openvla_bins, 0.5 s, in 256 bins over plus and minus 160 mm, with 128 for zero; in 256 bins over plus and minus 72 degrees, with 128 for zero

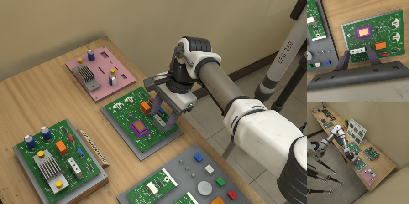R 22 45 845, -31 71 64, -61 -66 44, 51. Base. Camera 758, 7 -59 -80

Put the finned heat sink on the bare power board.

71 79 139 127 128 128 131 128 128 128
